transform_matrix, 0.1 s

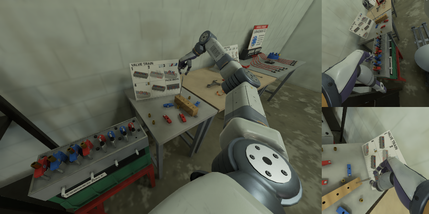R 561 -625 256, 0 0 -100, 90 43 0, 10, tips 15 29 124, 15 65 126, 6 44 74, -10 40 66, -21 39 59. L 409 285 320, 1 0 -100, -34 94 0, 96, tips 15 12 123, 21 -106 124, 4 -106 125, -13 -107 122, -28 -104 102. Base. Head -40 40. Camera 115 -55 550, 59 -49 -65, -64 -77 0
right matrix: -0.433 0.901 0.002 0.561 0.901 0.433 0.001 -0.625 0.001 0.002 -1.000 0.256; gripper: 0.010; thumb: 0.015 0.029 0.124; index: 0.015 0.065 0.126; middle: 0.006 0.044 0.074; ring: -0.010 0.040 0.066; little: -0.021 0.039 0.059
left matrix: -0.939 -0.344 0.006 0.409 -0.344 0.939 -0.003 0.285 -0.005 -0.005 -1.000 0.320; gripper: 0.096; thumb: 0.015 0.012 0.123; index: 0.021 -0.106 0.124; middle: 0.004 -0.106 0.125; ring: -0.013 -0.107 0.122; little: -0.028 -0.104 0.102
base: 0.000 0.000 0.000
head: -0.695 0.701

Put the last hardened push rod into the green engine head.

right matrix: -0.433 0.901 0.002 0.561 0.901 0.433 0.001 -0.625 0.001 0.002 -1.000 0.252; index: 0.015 0.064 0.126; middle: 0.006 0.043 0.074
